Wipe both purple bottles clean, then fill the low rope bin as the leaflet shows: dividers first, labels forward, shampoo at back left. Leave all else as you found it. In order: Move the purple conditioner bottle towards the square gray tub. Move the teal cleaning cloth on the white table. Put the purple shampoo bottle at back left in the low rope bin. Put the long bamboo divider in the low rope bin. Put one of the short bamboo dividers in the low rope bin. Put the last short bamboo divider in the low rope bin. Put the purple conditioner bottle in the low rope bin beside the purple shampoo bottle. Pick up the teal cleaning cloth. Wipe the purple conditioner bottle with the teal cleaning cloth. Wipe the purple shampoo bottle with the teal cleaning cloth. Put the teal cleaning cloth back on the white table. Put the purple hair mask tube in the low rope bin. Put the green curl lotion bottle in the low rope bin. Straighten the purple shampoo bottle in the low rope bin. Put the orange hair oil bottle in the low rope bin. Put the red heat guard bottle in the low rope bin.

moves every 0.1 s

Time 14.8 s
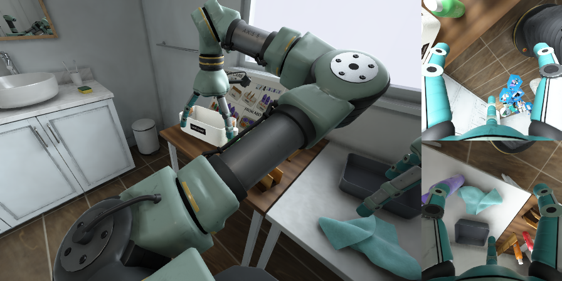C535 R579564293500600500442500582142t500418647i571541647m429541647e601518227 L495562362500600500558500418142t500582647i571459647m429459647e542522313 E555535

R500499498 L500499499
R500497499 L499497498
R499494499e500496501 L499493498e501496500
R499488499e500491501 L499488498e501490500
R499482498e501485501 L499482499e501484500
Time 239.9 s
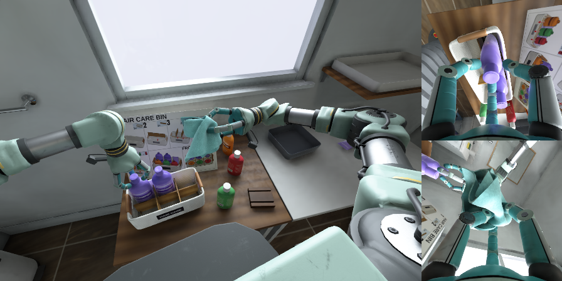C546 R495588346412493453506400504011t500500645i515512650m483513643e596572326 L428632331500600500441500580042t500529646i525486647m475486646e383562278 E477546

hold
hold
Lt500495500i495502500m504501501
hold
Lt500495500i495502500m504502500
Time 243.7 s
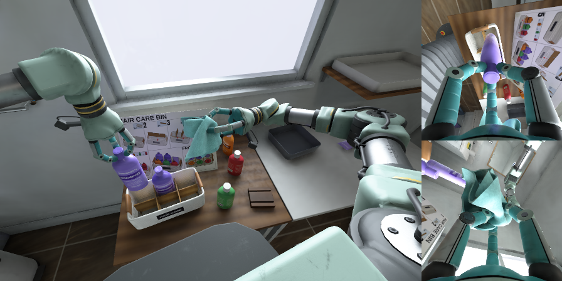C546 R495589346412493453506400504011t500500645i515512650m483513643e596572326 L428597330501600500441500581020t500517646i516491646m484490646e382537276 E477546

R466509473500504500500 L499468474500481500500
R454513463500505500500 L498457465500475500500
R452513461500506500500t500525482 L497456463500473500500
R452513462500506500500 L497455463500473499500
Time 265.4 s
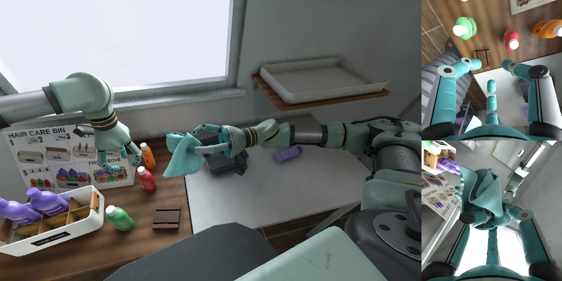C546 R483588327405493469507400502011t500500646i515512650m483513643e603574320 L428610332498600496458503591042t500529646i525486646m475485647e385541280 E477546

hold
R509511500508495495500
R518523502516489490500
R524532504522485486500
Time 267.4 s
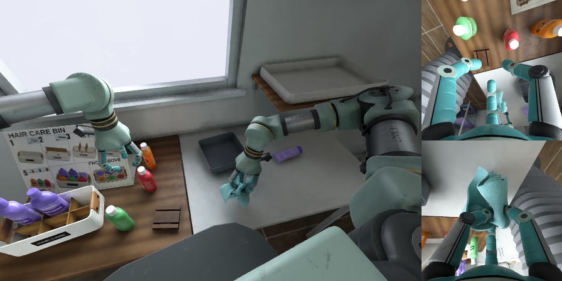C546 R524649333486597481497480402011t500499646i512515649m482509641e594559329 L428610332498600496458503591042t500529646i525486646m475485647e385541280 E477546

R521535500521486486500
R516534500517489489500
R511534500512492493500
R505533500506496496500
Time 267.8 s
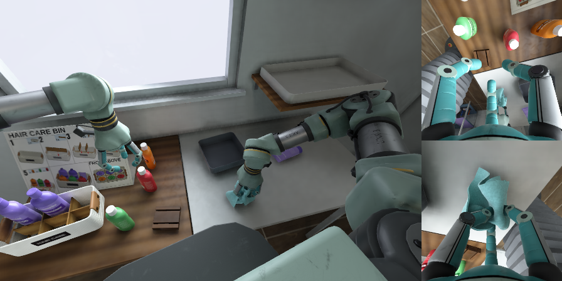C546 R531662334499600499509499400011t500499646i511515649m482508641e590563331 L428610332498600496458503591042t500529646i525486646m475485647e385541280 E477546

R502534499503498498500e487519505
R500533499e486518505
R500531498
R500520498
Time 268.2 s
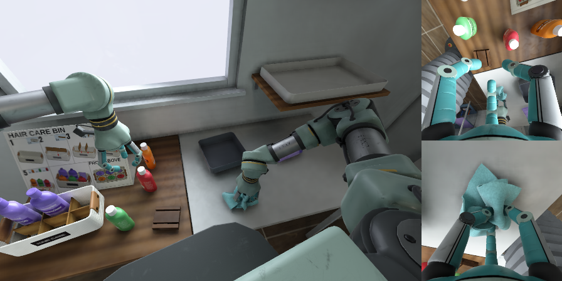C546 R531674334500600500510500400011t500499646i511515649m482508641e586570333 L428610332498600496458503591042t500529646i525486646m475485647e385541280 E477546

R500509498
hold
hold
R501504499
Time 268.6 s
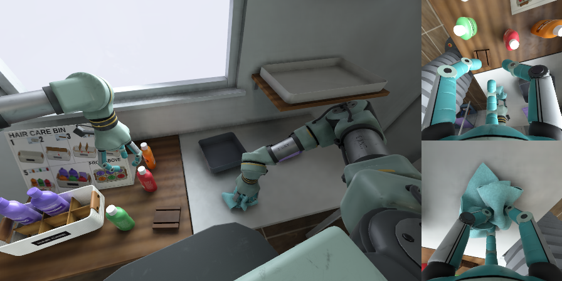C546 R531674334500600500510500400011t500499646i511516649m482508641e585571333 L428610332498600496458503591042t500529646i525486646m475485647e385541280 E477546

Rt500525482i464470468m518492491
R501505498t500508493i479479483m507498498
R502506498t500477503i512498498m486510506
R503507498t500452502i536511498m470519506
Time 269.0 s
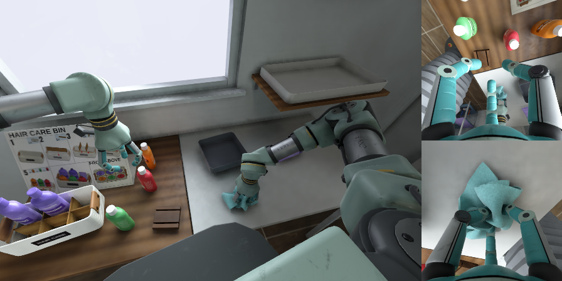C546 R531675334500600500510500400024t500488647i515514647m476512644e585571333 L428610332498600496458503591042t500529646i525486646m475485647e385541280 E477546

R503505499t500446500i540516497m468522504
R502489499t500456495i539518496m471519500
R501472498499500500500t500481497i521510497m475516499
R500459498t500497500i504502500m482511498
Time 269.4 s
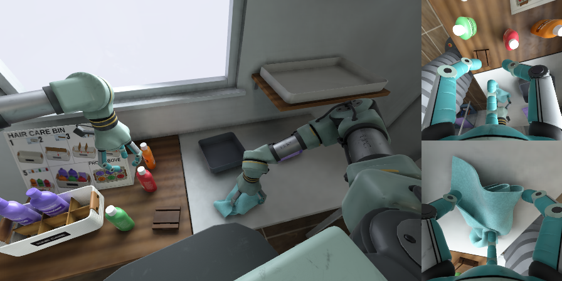C546 R531670334500600500510500400113t500437645i556531645m443534646e587569332 L428610332498600496458503591042t500529646i525486646m475485647e385541279 E477546

R499453498t500504502i496499502m498501500
R500453498t500504501i494498501m507495501e508471499
R500453499m510494501
R500453499m507496501
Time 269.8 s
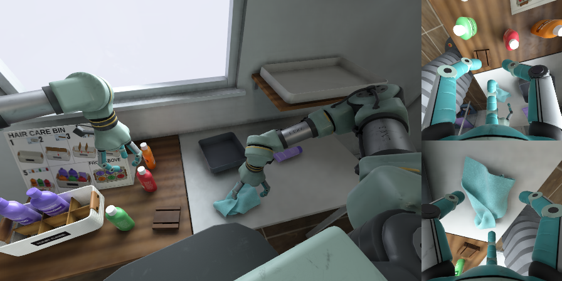C546 R531654334500600500510500401102t500442647i551529646m447530646e591559331 L428609332498600496458503591042t500529646i525486646m475485647e385541280 E477546

R499456499
R499469498
hold
hold
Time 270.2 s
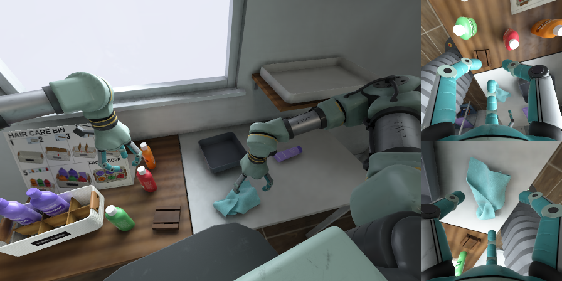C546 R531644334500600499510499400101t500442647i550529646m450529647e594553330 L428609332498600496458503591042t500529646i525486646m475485647e385541280 E477546

hold
hold
R520489496502499497500t500505500i492495500m507496500
R540480493503497494500t500509500i489493500m510494500e531493477
R555476493503496491500t500509500i489493500m510494500e541493468
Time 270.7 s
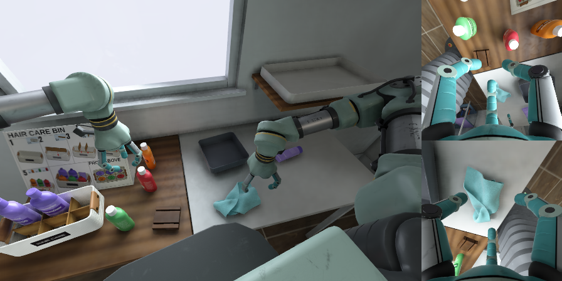C546 R540640332504600502512501401085t500448647i542524646m457525647e599552326 L428610332498600496458503591042t500529646i525486646m475485647e385541279 E477546

R558479497503495489500t500507500i489494500m510494500e536498468
R557485507504494486500t500505500i490494500m510494500e528498474
R555491517505493484500t500510500i490494500m510494500e518501481
R551496528505493482500t500512500i490494500m511494500e509502491
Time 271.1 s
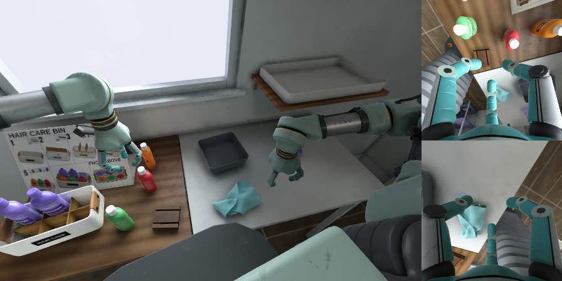C546 R561636337520598508520503402060t500458647i531517646m468518647e611551315 L427610332498600496458503591042t500529646i525486646m475485647e384541280 E477546

R547498536504493481500t500512500i496498500m509495500e500502500
R542500543504493481500t500512500i496498500m505497500e490499510
R538503547504493481500t500505500i497498500m503498500
R533510548504494482500t500502500i499500500m501499500
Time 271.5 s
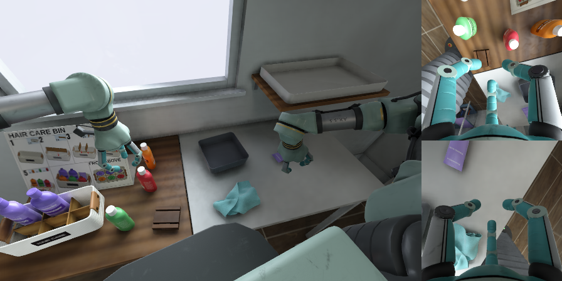C546 R577637352540590514528502404043t500470647i525515646m475514647e610551315 L427610332498600496458503591042t500529646i525486646m475485647e385541280 E477546

R528518548503494484500t500504499i494497499m507496498
R523528547502495487500t500502500i499499500m501500500
R519535546502496489500t500504499i496497499m505497499
R517540545502496490500t500500501i501501501m497501501
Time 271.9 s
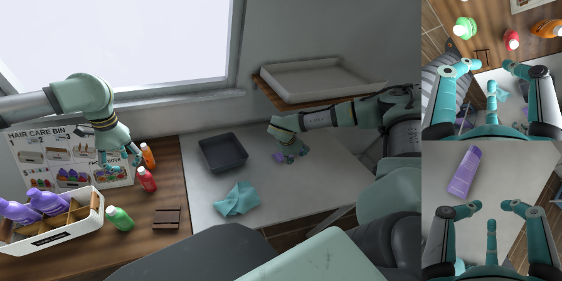C546 R586647369554582518534499406035t500473646i522513646m479512646e601555324 L427610332498600496458503591042t500529646i525486646m475485647e385541280 E477546

R516542544502496490500
R516543544502496490500
R514540542502496491500
R509528528
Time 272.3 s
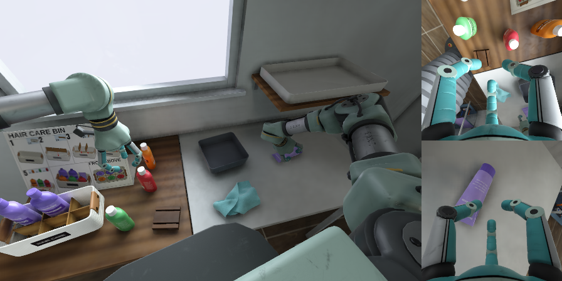C546 R592662385562575521537495407039t500472647i524514647m476513647e588566332 L428610332498600496458503591042t500529646i525486646m475485647e385541279 E477546

R503513513
hold
hold
R499498498501500500500
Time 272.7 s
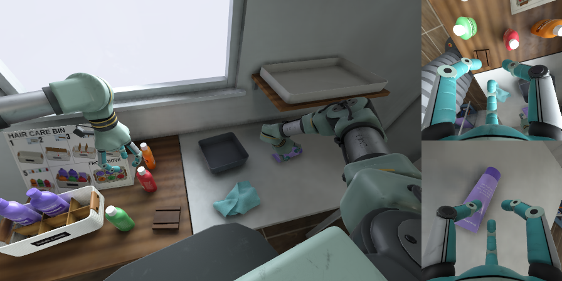C546 R593664387563575522538496408039t500472647i524514647m476513647e585569333 L428610332498600496458503591042t500529646i525486646m475485647e385541279 E477546

hold
hold
Rt500489500i491495500m509495500
Rt500479501i492495500m508496500
